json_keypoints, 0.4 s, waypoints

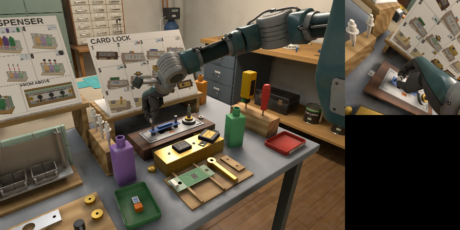R 600 167 915, -1 1 -100, 100 8 0, 11, tips 15 32 125, 23 58 125, 6 59 126, -10 42 57, -22 41 52. Camera -85 472 1288, 78 -44 -44, -50 -87 -1
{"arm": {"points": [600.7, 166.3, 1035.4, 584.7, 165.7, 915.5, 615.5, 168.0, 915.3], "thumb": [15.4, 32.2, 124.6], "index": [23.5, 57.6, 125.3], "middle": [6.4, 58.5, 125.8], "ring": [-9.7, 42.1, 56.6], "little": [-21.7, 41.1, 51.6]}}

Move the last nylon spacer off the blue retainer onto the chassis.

{"arm": {"points": [562.8, 209.4, 1020.2, 552.3, 209.2, 900.2, 572.3, 210.8, 900.1], "thumb": [16.3, 43.2, 121.6], "index": [22.5, 51.7, 123.3], "middle": [6.3, 54.4, 124.0], "ring": [-10.7, 43.1, 55.6], "little": [-21.7, 42.1, 50.6]}}
